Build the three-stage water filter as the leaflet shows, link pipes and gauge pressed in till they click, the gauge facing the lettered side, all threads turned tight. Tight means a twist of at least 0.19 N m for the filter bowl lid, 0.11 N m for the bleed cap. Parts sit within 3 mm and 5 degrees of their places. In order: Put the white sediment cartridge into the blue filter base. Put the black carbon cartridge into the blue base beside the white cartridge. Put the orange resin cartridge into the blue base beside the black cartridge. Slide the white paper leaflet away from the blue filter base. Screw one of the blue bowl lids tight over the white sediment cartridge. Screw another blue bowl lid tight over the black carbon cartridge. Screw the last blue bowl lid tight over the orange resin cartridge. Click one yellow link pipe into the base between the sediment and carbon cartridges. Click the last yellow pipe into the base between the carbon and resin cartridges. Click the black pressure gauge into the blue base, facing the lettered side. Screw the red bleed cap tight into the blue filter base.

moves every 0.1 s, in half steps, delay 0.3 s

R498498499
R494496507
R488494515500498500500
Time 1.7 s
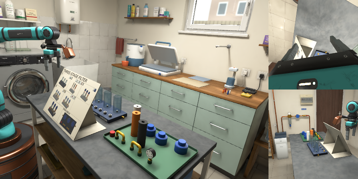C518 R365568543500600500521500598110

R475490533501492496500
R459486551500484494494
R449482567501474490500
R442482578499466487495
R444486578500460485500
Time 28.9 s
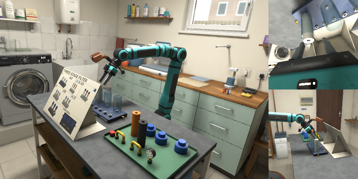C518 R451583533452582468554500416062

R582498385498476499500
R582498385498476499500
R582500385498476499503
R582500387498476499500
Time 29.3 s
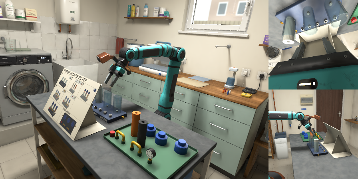C518 R464581516456582463565500424062

R582502385498476499500
R581502385498476499500
R581502385498476499500
R582502387498476499500
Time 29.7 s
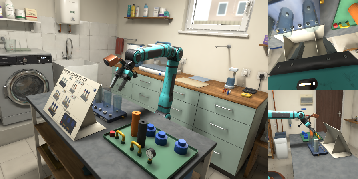C518 R478581497461581457574500433065

R582502387498476499500
R582502387498476499500
R581504385498476499500
R581504385498476499500
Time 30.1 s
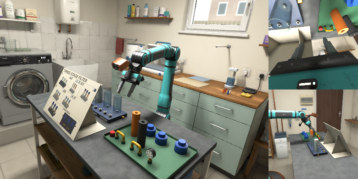C518 R491582478467581452583501444065

R581506385498476499500
R576508386496476499500
R572516387498478499500
R559524396498480499500
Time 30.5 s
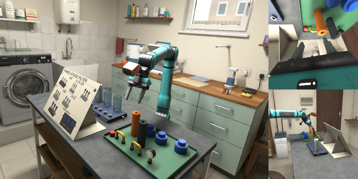C518 R505582458474581448590501456065

R545532409498484499500
R526530434
R511526459
R503514482
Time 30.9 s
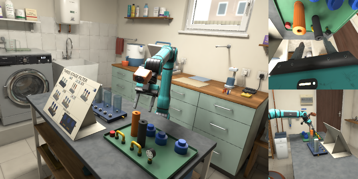C518 R517586439480581445594501467065

R502506494
hold
hold
R501504496
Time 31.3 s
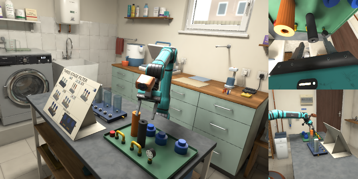C518 R519590432482581444595500470065

R498512491
R496524484
R494528482
R496524484
R497516489
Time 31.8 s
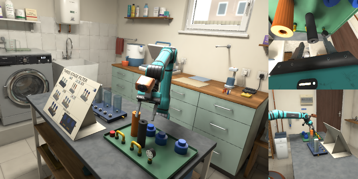C518 R519591431482580443595500470065

R499506496
hold
hold
R501498502500500500460
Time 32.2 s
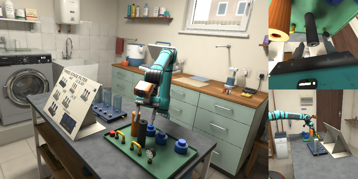C518 R517596428482580443595500470065

R501498502500500500460
R501498502500500500460
R501496502500500500460
R501496502500500500490
R501496502500500500490
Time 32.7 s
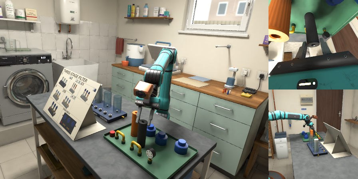C518 R517596428482581443595500470040

R501496502500500500490
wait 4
R501486502
R499472504
R487450511498502501500
R468434520497504503500
R440426538497508503500
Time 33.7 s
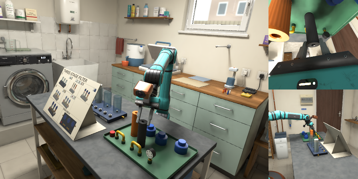C518 R517596428482581444595500470040

R420424551495512503500
R410430567495514503500
R410436581497516505500
R419440594499518504500
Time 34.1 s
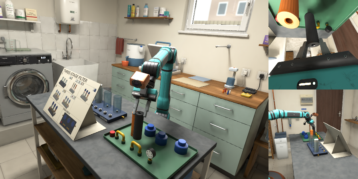C518 R511586431480580443595501467040

R430444606499520502500
R439448612500520500500
R446450618502520501500
R449452621502520501500
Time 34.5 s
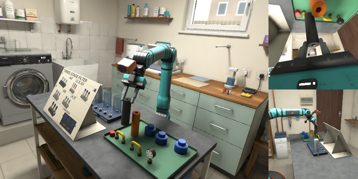C518 R495575445474578444591501459040

R451454621502522499500
R450454623502522499500
R450454623502520499500
R452458624502520499500
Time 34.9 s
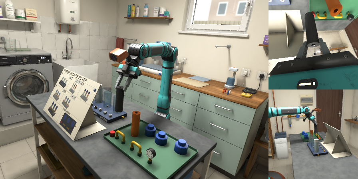C518 R486567464468579447586501449040

R452458626502520499500
R452464626502522499500
R450466625502522501500
R450474625502522501500
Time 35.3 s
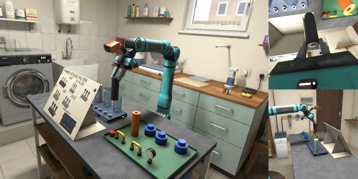C518 R477560485463580452579500439040

R453482622502520501500
R459498605502518499500
R467514584501514498500
R479524554500510500500
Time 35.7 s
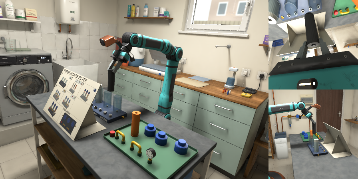C518 R469555503458580457572500431040

R488528530
R497518512
hold
hold
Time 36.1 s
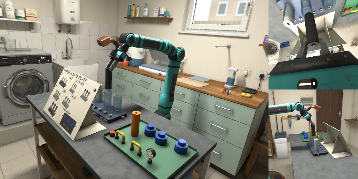C518 R462557519455580461565499424040

hold
R503504503
R502512501
R502524501
R502534501
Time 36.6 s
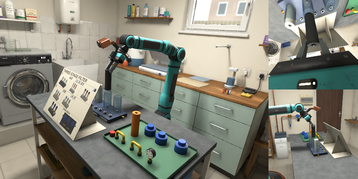C518 R462559519455580461565500424040

R502550501
R503564503
R502578501
R501588502
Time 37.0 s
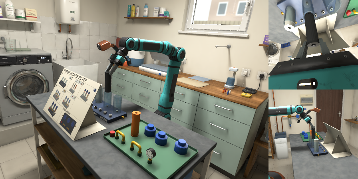C518 R462564519455580461565500424040

R502586501
R503576503
R503556503
R503540503
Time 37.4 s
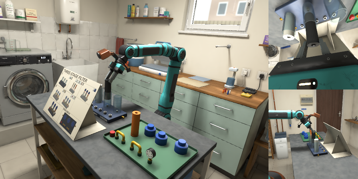C518 R462578519455580461565500424040

R502526501
R502522501
R502512501
hold
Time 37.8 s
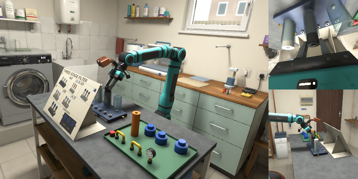C518 R462588519455580461565500424040

hold
hold
R501498502499500502522
hold
hold
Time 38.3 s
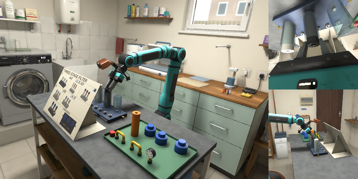C518 R462590519455580461565500424040

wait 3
R507488504
R512476507
R524462502500498500500
R537456493500496500500
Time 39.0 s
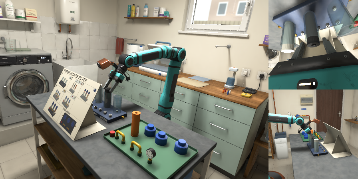C518 R462590519454580461565500424062

R554458467500490500500
R569464442500484500500
R579476415500480500500
R585486401501476498500
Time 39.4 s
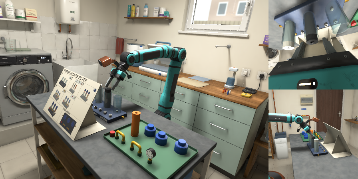C518 R465586520455580461565500424062

R587494391501474498500
R588498387501474498503
R587502385498474499500
R585504384498474499500
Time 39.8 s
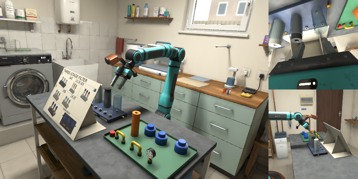C518 R477581508459580457573500431062

R585504384499474498500
R585506384501474498500
R581510383501476498500
R577516384498476499500
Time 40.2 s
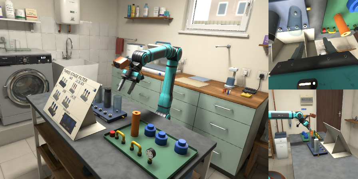C518 R491582488466581452582501443065

R563526395498480499500
R548532407498482499500
R528532433
R512528456499494498500
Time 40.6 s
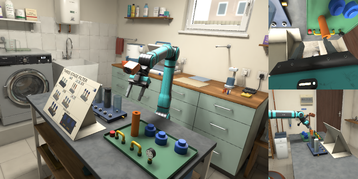C518 R505583469473581448589501455065

R505516481
hold
hold
hold
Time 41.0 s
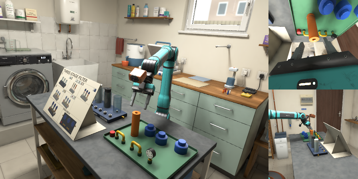C518 R511589455477581446593501462065

R499504496
R496514491
R494524484
R493530481
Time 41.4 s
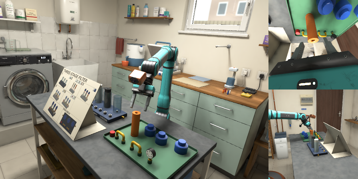C518 R511590454478581446593500462065

R494524484
R495518488
hold
hold
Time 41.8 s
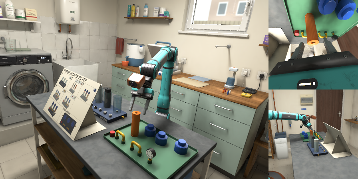C518 R510594451478581446593500462065

hold
R501498502500498500460
R501498502500498500460
R501498502500500500460
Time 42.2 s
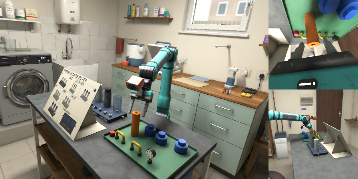C518 R509596450478581446593500462065

R503498503499500502490
R504498501499500502490
R502498501500500500490
hold
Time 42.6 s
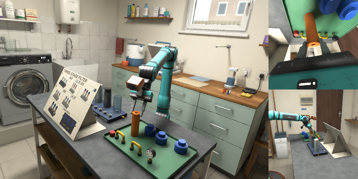C518 R509596450479581445593500463041

R501498502
hold
hold
hold
